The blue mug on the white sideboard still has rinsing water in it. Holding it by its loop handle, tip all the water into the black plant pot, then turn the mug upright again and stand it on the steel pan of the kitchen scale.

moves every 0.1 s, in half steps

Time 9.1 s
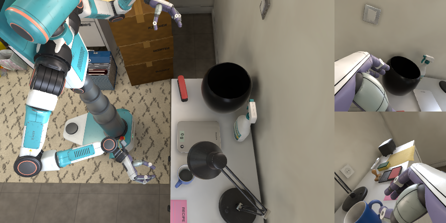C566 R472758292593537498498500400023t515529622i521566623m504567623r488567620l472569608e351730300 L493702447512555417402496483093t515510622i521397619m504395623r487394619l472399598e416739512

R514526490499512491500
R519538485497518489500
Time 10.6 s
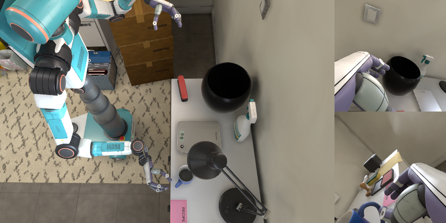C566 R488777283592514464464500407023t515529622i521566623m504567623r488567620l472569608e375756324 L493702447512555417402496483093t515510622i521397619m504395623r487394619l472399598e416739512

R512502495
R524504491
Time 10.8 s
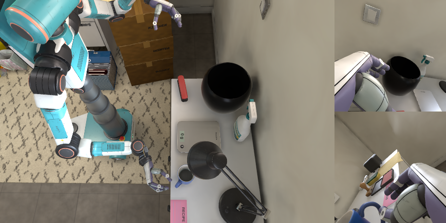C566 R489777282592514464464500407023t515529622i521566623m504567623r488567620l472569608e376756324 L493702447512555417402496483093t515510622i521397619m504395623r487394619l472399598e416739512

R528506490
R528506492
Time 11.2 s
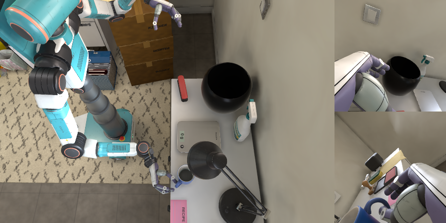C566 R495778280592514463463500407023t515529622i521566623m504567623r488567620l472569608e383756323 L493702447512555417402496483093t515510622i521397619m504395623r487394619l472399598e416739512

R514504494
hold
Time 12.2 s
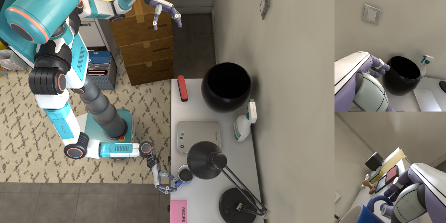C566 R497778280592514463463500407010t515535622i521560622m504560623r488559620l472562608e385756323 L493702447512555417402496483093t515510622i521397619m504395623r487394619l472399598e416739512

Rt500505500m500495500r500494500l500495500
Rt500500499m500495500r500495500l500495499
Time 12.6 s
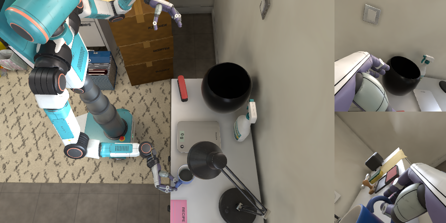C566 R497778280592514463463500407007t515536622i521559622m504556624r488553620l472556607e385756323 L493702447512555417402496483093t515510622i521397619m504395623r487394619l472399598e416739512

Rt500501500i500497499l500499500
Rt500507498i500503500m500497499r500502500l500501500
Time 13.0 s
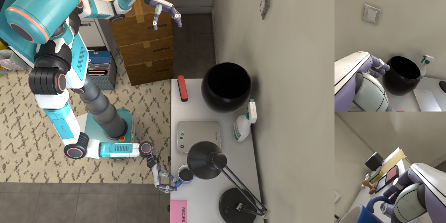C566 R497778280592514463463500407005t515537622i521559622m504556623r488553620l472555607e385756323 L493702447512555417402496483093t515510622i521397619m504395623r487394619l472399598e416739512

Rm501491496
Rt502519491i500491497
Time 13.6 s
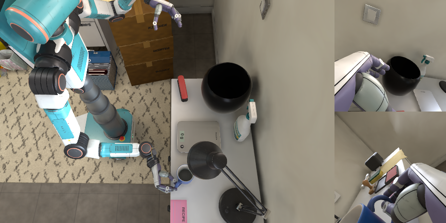C566 R497778280592514463463500407003t516539621i521559622m504557623r488554620l472556607e385756323 L493702447512555417402496483093t515510622i521397619m504395623r487394619l472399598e416739512

R500472500
R500470500t503520491
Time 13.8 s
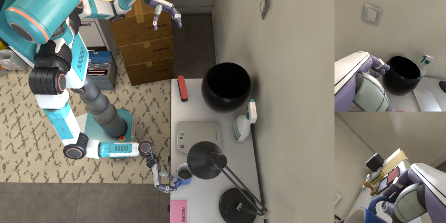C566 R497775280592514463463500407004t515539621i521558622m504558623r488554620l472556607e384756323 L493702447512555417402496483093t515510622i521397619m504395623r487394619l472399598e416739512

R498468499t504523489i499490497m500487494
R498470499t506526487i499489497m500485493
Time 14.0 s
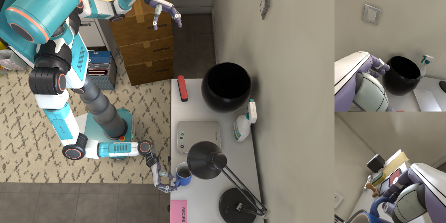C566 R497771280592514463463500407004t513539621i521557621m504558624r487555620l472556607e384756322 L493702447512555417402496483093t515510622i521397619m504395623r487394619l472399598e416739512

R498470499t507528485m501484492r500496498
R500474500t509528485
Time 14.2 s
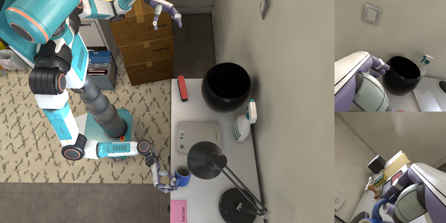C566 R497768279592514463463500407003t511539621i521555621m503559624r487557621l472556607e383755321 L493702447512555417402496483093t515510622i521397619m504395623r487394619l472399598e416739512

R499484502i500492497r501493497
hold
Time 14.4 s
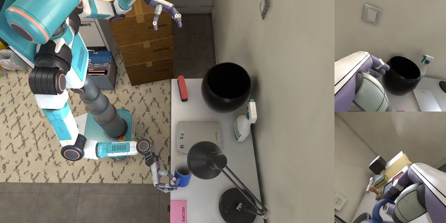C566 R497766280592514463463500407003t512538621i521554621m507559624r487557620l472556607e383755321 L493702447512555417402496483093t515510622i521397619m504395623r487394619l472399598e416739512

Rt510529485i499493498m498483492r502491497
R500500500
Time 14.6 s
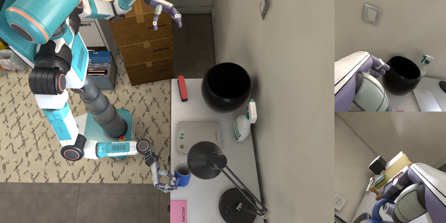C566 R497766280592514463463500407003t512538621i521555621m506559624r487556620l472556607e383755321 L493702447512555417402496483093t515510622i521397619m504395623r487394619l472399598e416739512

R500498500503500499500
R499490504t511529484m502484492r501496498
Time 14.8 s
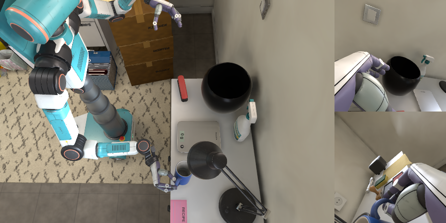C566 R497766280592514463463500407003t512538621i520555621m501557623r488553619l472556607e383755321 L493702447512555417402496483093t515510622i521397619m504395623r487394619l472399598e416739512

R497480510m503486493r500499499
R497470516
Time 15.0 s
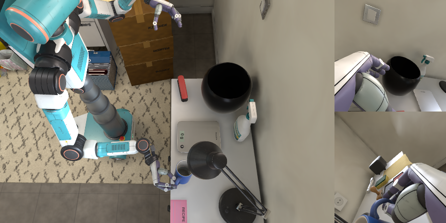C566 R497763281592514463463500407003t513538621i520555621m500557623r488553619l472556607e382755321 L493702447512555417402496483093t515510622i521397619m504395623r487394619l472399598e416739512

R497462522r500497499
R498458533501498498500e497498497
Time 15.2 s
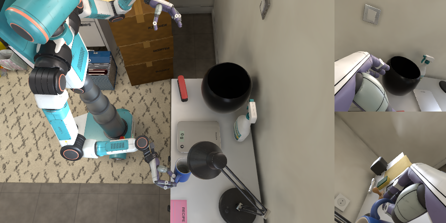C566 R496759283592514463463500407003t513538621i520555621m501557623r487554619l472556607e382755321 L493702447512555417402496483093t515510622i521397619m504395623r487394619l472399598e416739512

R499456542m504485492
R502456551501498498500
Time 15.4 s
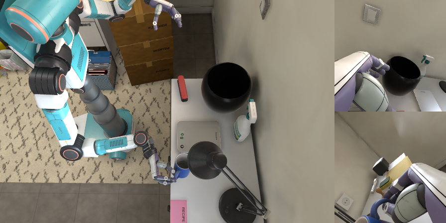C566 R496754287592514464464500407003t513538621i520555621m503558624r487554619l472556607e382755321 L493702447512555417402496483093t515510622i521397619m504395623r487394619l472399598e416739512

R504456558501496498500
R508458561501496498500t510529484m498483491
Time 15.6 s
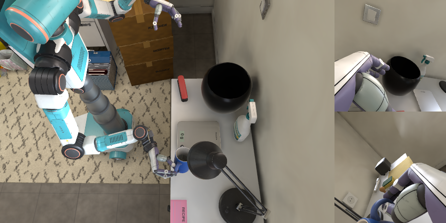C566 R497750294593514465465500406003t513538621i520555621m508558624r487555620l472556607e383756323 L493702447512555417402496483093t515510622i521397619m504395623r487394619l472399598e416739512

R510462562501494498500
R511466562
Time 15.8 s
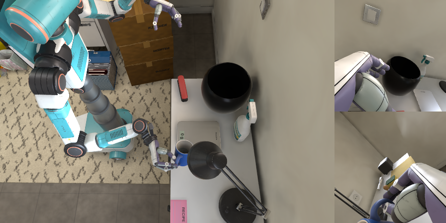C566 R498745301593514467467500406003t514537622i521554621m510557623r487555620l472556607e384757326 L493702447512555417402496483093t515510622i521397619m504395623r487394619l472399598e416739512

R513466563503494499500t511530483i500495498m495482490e526506517
R515466564503494499500
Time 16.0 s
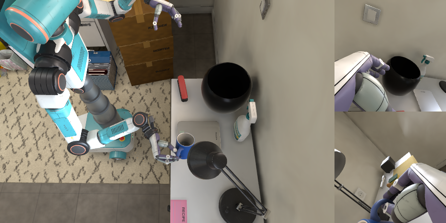C566 R499741308594514469468500405003t513537622i521554621m509557623r487555620l472556607e387758328 L493702447512555417402496483093t515510622i521397619m504395623r487394619l472399598e416739512

R516466562500494500500
R518468561500492500500
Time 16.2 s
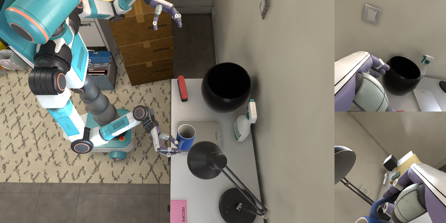C566 R501738315594514470470500405003t514538621i521555621m506557623r487554619l472556607e391759331 L493702447512555417402496483093t515510622i521397619m504395623r487394619l472399598e416739512

R522468562501492498500
R525468560501494498500
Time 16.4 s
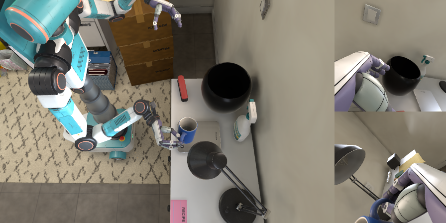C566 R504734321595514473473500404003t514538621i521555621m506557623r487554619l472556607e394760334 L493702447512555417402496483093t515510622i521397619m504395623r487394619l472399598e416739512

R527468559501494498500
R530468558501492498500
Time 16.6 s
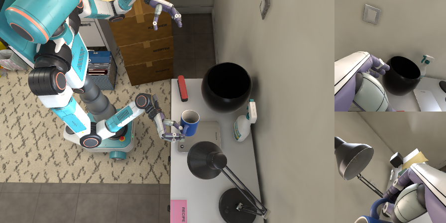C566 R507730328596514475475500403003t514538621i521555621m506557623r487553619l472556607e399760338 L493702447512555417402496483093t515510622i521397619m504395623r487394619l472399598e416739512

R532470557503492499500t512529484i499493498
R535470555503492499500e555494526
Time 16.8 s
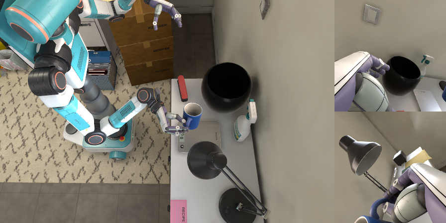C566 R510727334597514478478500402003t514538621i521555621m506557623r487553619l472556607e404760341 L493702447512555417402496483093t515510622i521397619m504395623r487394619l472399598e416739512

R537470554500492500500
R541470549500494500500e558484521
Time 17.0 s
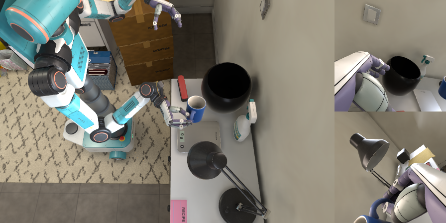C566 R515724341597514481481500402003t514538621i520555621m505557623r487553619l472556607e410759344 L493702447512555417402496483093t515510622i521397619m504395623r487394619l472399598e416739512

R544468548503494499500e565474506
R548470547503494499500e570470499
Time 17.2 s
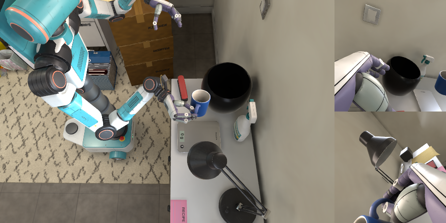C566 R520720346598514483483500402003t514538621i520555621m505557623r487553619l472556607e417757345 L493702447512555417402496483093t515510622i521397619m504395623r487394619l472399598e416739512

R551472544500494500500e570466497
R554474541502494501500e565468508
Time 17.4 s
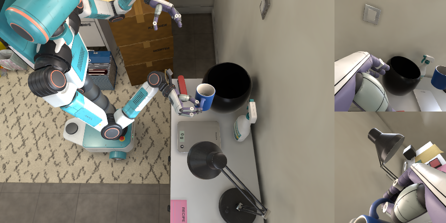C566 R525717351598514485485500401003t514538621i520555621m505557623r487553619l472556607e424753345 L493702447512555417402496483093t515510622i521397619m504395623r487394619l472399598e416739512

R555476537503494499500e562464509
R559480534e561460507
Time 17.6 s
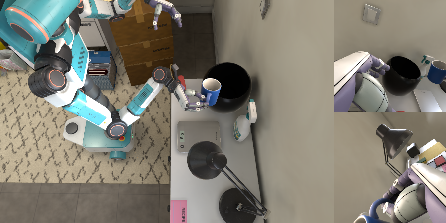C566 R532714355598514487487500401003t515538621i520555621m505557623r487553619l472556607e431750346 L493702447512555417402496483093t515510622i521397619m504395623r487394619l472399598e416739512

R560482528500496500500e556460514
R561488526t512530484r500499499e547466524
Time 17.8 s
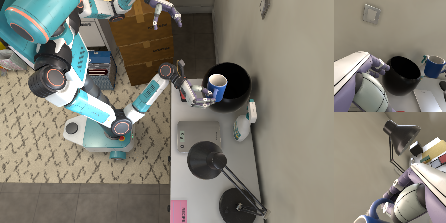C566 R539712358598514488488500401003t515538621i520555621m505557623r487553619l472556607e437745347 L493702447512555417402496483093t515510622i521397619m504395623r487394619l472399598e416739512

R558492523503496499500
R551496518
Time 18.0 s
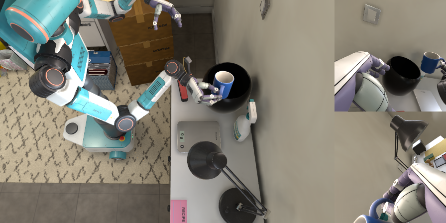C566 R545711361598514489489500401003t515538621i520555621m505557623r487553619l472556607e441742351 L493702447512555417402496483093t515510622i521397619m504395623r487394619l472399598e416739512

R544500514
R533502508
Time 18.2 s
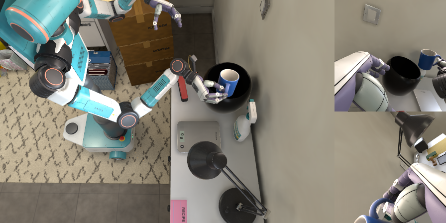C566 R551711363598513489489500401003t515538621i520555621m505557623r487553619l472556607e444740353 L493702447512555417402496483093t515510622i521397619m504395623r487394619l472399598e416739512

R523502505
R511502504
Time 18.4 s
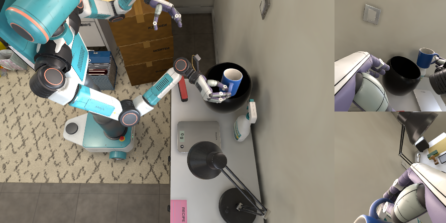C566 R554712364599514489489500401003t515538621i520555621m505557623r487553619l472556607e446738355 L493702447512555417402496483093t515510622i521397619m504395623r487394619l472399598e416739512

R502500501
hold
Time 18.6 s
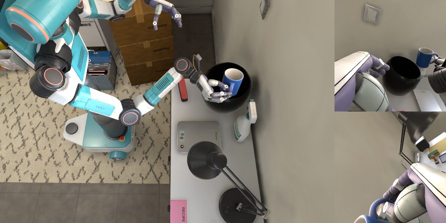C566 R554712364599514489489500401003t515538622i520555621m505557623r487553619l472556607e446738355 L493702447512555417402496483093t515510622i521397619m504395623r487394619l472399598e416739512

hold
hold
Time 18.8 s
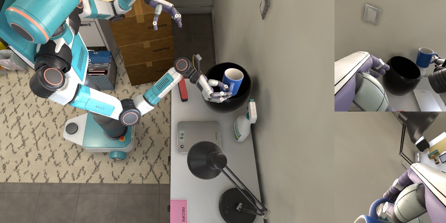C566 R554712364599514489489500401003t515538622i520555621m505557623r487553619l472556607e446738355 L493702447512555417402496483093t515510622i521397619m504395623r487394619l472399598e416739512

hold
R497500501496500501500t513530483r501499500
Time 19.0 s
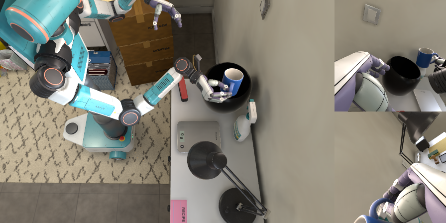C566 R554712364599514489489500401003t515538622i520555621m505557623r487553619l472556607e446738355 L493702447512555417402496483093t515510622i521397619m504395623r487394619l472399598e416739512

R497500501489500501500
R495498503483500501500
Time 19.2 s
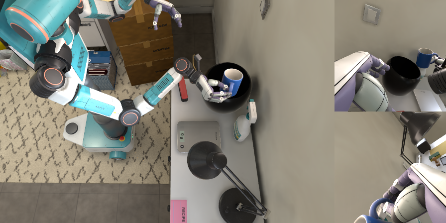C566 R554712364598514489489496401003t515538621i520555621m505557623r488553619l472556607e446738354 L493702447512555417402496483093t515510622i521397619m504395623r487394619l472399598e416739512

R492496506479500501500
R491494508475500500500
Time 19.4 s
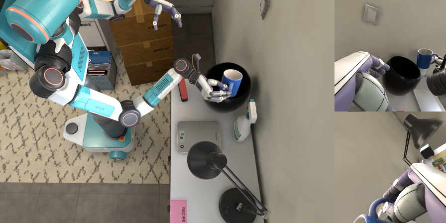C566 R553711364598513488489487401003t515538621i520555621m505557623r488553619l472556607e446738353 L493702447512555417402496483093t515510622i521397619m504395623r487394619l472399598e416739512

R493490510469498498500e503494478
R494488511467498498500e504492474
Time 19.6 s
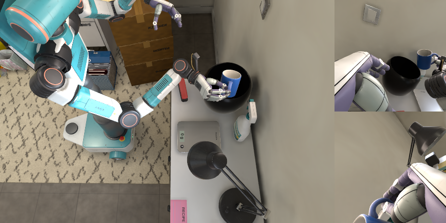C566 R553710365598512487490475404003t515538622i520555621m505557623r488553619l472556607e446738351 L493702447512555417402496483093t515510622i521397619m504395623r487394619l472399598e416739512

R494488511468498496500
R496488511468498496500
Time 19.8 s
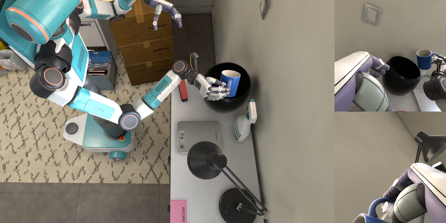C566 R552709367599509486490463407003t515538622i520556621m505557623r488553619l472556607e446737349 L493702447512555417402496483093t515510622i521397619m504395623r487394619l472399598e416739512

R498490512466496495500
R501492511466496495500
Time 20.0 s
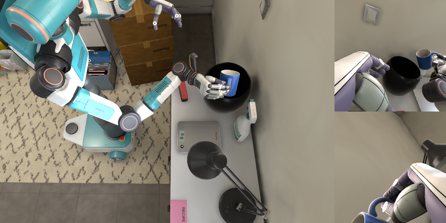C566 R552707368599505486491451413003t516538621i520556621m505556623r488553619l472556607e446737346 L493702447512555417402496483093t515510622i521397619m504395623r487394619l472399598e416739512

R503494511468494496500i500493498r500497499
R503496511470494497500
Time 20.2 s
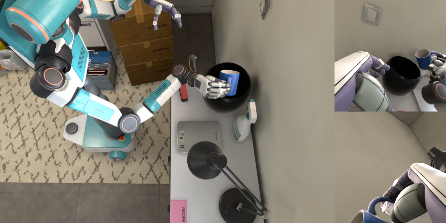C566 R552707369599502488491441420003t517538621i520556621m505556623r488552619l472556607e446736344 L493702447512555417402496483093t515510622i521397619m504395623r487394619l472399598e416739512

R503500511472496497500
R503500509473496498500t510529484r500500499e504486476
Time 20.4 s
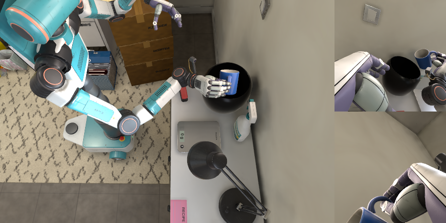C566 R553706371599500489492432427003t518538621i521557622m505555622r488550618l472556607e446736342 L493702447512555417402496483093t515510622i521397619m504395623r487394619l472399598e416739512

R503500509473494498500
R503500509473494498500
